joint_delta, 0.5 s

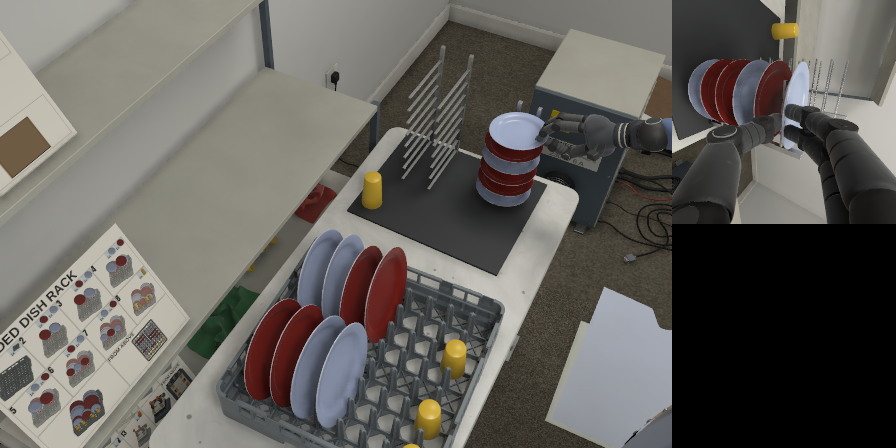R joints 72 72 -89 104 -12 -4 81, 909 -393 994, 77 46 -44, 38 23 90, 0, tips 0 -11 176, 15 9 178, -15 9 178. Torso joints 721. Base. Camera -47 712 2219, 59 -30 -75, -47 -88 -1

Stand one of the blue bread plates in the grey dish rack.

R661481517512157510608500t500524487i500480490m500481491 T495 B500500501
